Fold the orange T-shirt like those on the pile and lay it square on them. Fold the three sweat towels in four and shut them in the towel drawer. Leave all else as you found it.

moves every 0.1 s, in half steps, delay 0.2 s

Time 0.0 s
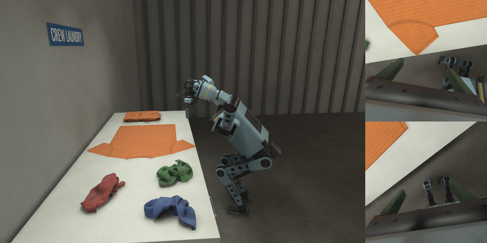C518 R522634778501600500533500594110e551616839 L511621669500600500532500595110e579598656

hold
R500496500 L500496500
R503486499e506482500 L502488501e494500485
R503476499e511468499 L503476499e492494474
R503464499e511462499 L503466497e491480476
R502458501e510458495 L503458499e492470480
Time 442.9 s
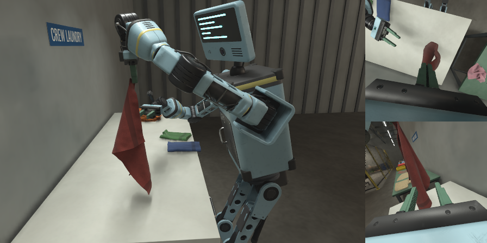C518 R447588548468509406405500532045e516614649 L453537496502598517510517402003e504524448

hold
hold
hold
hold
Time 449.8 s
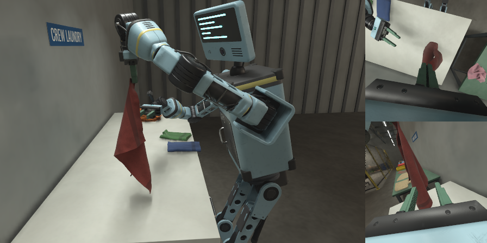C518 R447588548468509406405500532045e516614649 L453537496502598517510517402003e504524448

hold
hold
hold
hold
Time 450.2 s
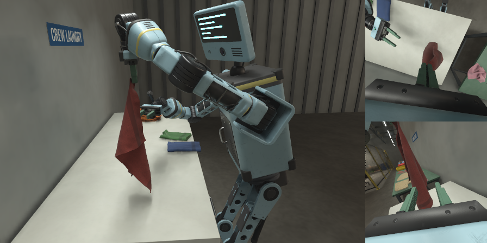C518 R447588548468509406405500532045e516614649 L453537496502598517510517402003e504524448

hold
hold
hold
hold
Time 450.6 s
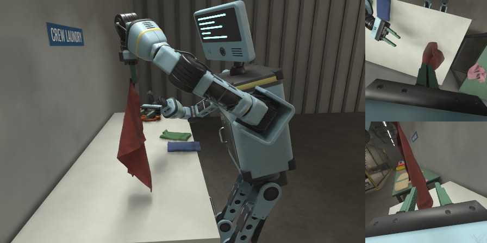C518 R447588548468509406405500532045e516614649 L453537496502598517510517402003e504524448

hold
hold
hold
hold
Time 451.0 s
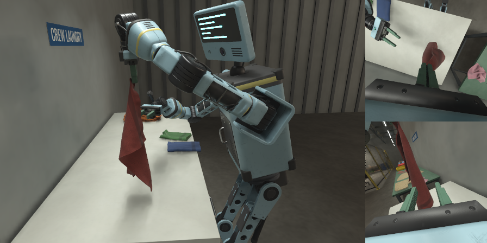C518 R447588548468509406405500532045e516614649 L453537496502598517510517402003e504524448

hold
hold
hold
hold
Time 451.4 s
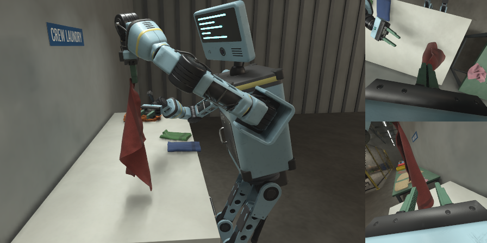C518 R447588548468509406405500532045e516614649 L453537496502598517510517402003e504524448

hold
hold
hold
hold
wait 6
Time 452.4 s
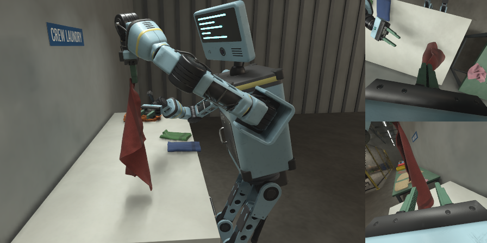C518 R447588548468509406405500532045e516614649 L453537496502598517510517402003e504524448

hold
hold
hold
hold
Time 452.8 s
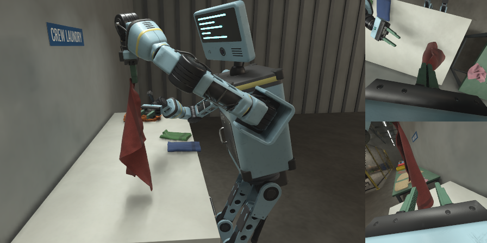C518 R447588548468509406405500532045e516614649 L453537496502598517510517402003e504524448

hold
hold
hold
hold
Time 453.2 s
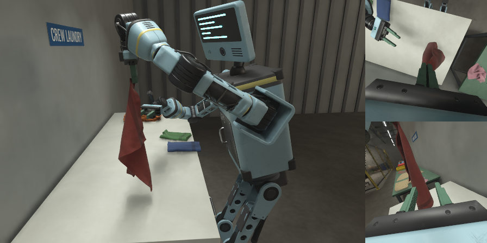C518 R447588548468509406405500532045e516614649 L453537496502598517510517402003e504524448

hold
hold
hold
hold
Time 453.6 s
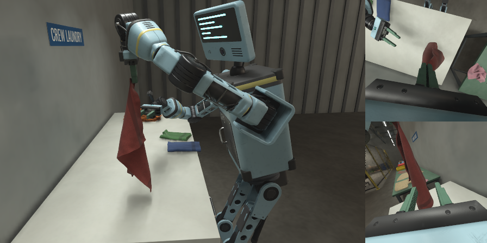C518 R447588548468509406405500532045e516614649 L453537496502598517510517402003e504524448

hold
hold
hold
hold
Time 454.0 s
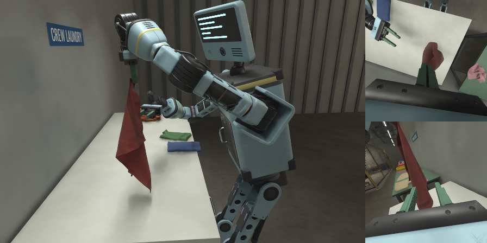C518 R447588548468509406405500532045e516614649 L453537496502598517510517402003e504524448

hold
hold
hold
hold
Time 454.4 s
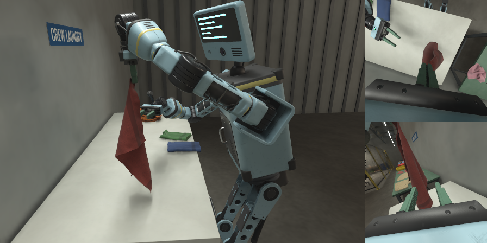C518 R447588548468509406405500532045e516614649 L453537496502598517510517402003e504524448

hold
hold
hold
hold
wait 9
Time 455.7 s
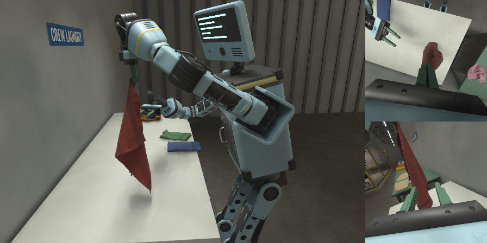C518 R447588548468509406405500532045e516614649 L453537496502598517510517402003e504524448

hold
hold
hold
hold
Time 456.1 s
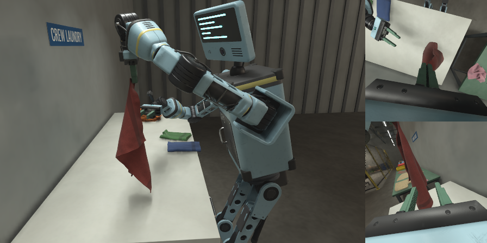C518 R447588548468509406405500532045e516614649 L453537496502598517510517402003e504524448

hold
hold
hold
hold
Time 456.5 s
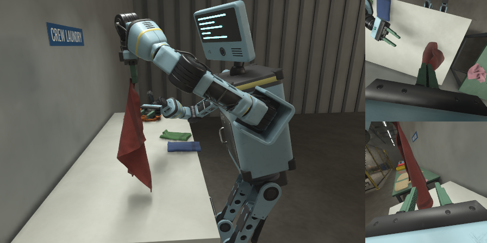C518 R447588548468509406405500532045e516614649 L453537496502598517510517402003e504524448

hold
hold
hold
hold
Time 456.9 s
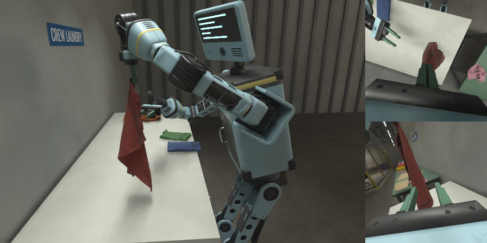C518 R447588548468509406405500532045e516614649 L453537496502598517510517402003e504524448

hold
hold
hold
hold
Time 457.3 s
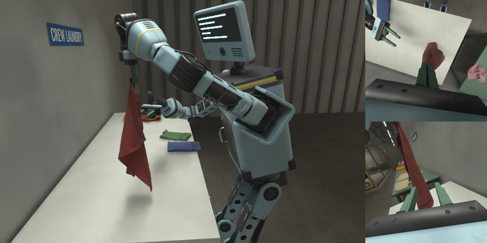C518 R447588548468509406405500532045e516614649 L453537496502598517510517402003e504524448

R515502494
R530502487500502500500
R543502479
R554504472498502499497
R555506468498504499497
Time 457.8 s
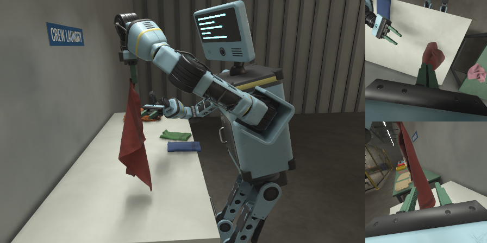C518 R453589546467509406405500533045e518614650 L453537496502598517510517402003e504524448

R553506463500504500500
R550508460500504500500
R545510456500504500500
R540510452499504502500
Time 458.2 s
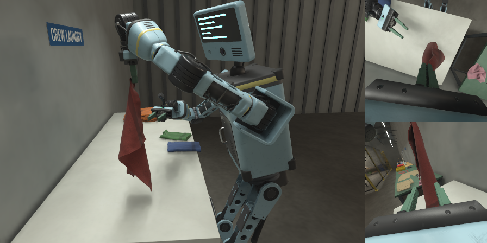C518 R464591538464509407407500536042e520618648 L453537496502598517510517402003e504524448

R533508448499504502500
R523510444500506500497
R516512442500506500500
R506512439500506500500
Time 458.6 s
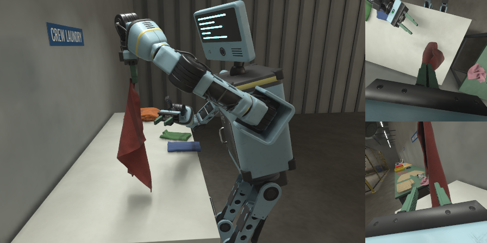C518 R471593526461508408408500539041e521628635 L453537496502598517510517402003e504524448

R495512439500506500500
R481514443500504500500
R471514448500504500497
R474510459
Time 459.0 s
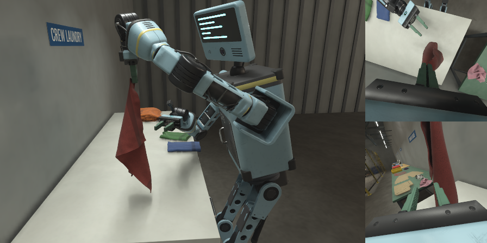C518 R470596513457508410410500543039e521635620 L453537496502598517510517402003e504524448

R481506475500502500500
R491502489
hold
R500500500
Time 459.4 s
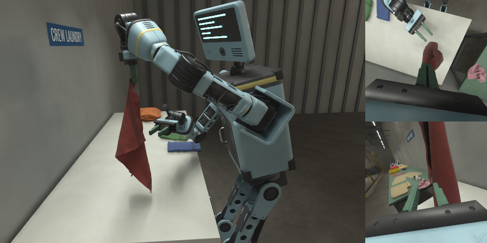C518 R466598506456508411410500544036e519635613 L453537496502598517510517402003e504524448

hold
R498500499499500497494
R495502496494502485500
R491502495488502475491
R488502492485502470500
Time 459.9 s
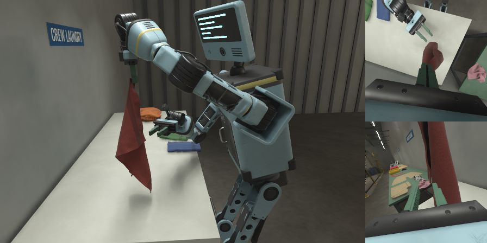C518 R465598506456509411411505545030e519636612 L453537496502598517510517402003e504524448

R485500489486502472500
R488500485493502485500
R491500484498502495500
R493502485
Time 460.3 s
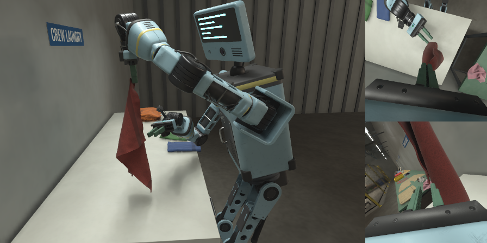C518 R463598503456508411414525545024e521637606 L453537496502598517510517402003e504524448

R491502482
R483504464
R476504445500500500476
R479504451 L501500498
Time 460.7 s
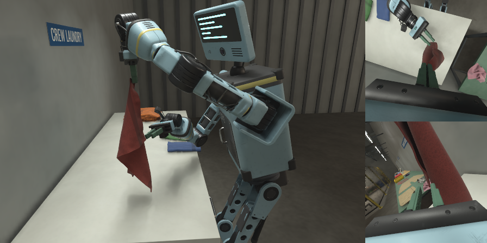C518 R460599498455508411415526545024e519636601 L453537496502598517510517402003e504524448

R486504466
R491504484
R494504498
R497502501
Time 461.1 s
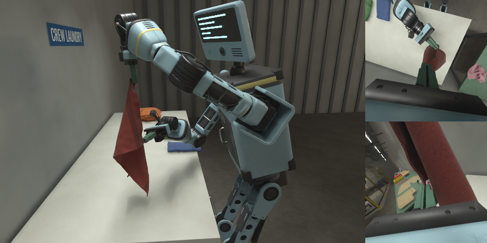C518 R456600490455508411415526545003e517634594 L453537496502598517510517402003e504524448

hold
hold
hold
hold
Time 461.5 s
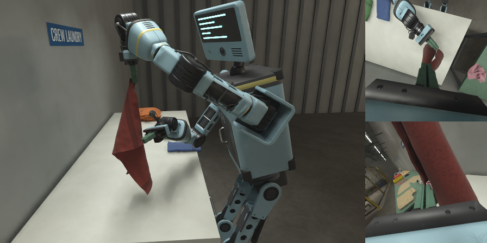C518 R456600490455508411415526545003e517634595 L453537496502598517510517402003e504524448

hold
hold
hold
hold
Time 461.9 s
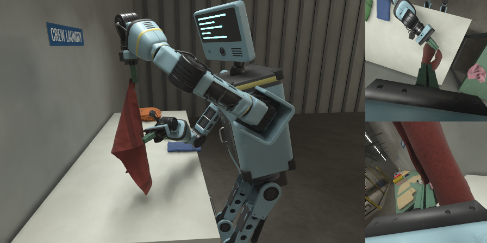C518 R456600490455508411415526545003e517634595 L453537496502598517510517402003e504524448

hold
hold
hold
hold
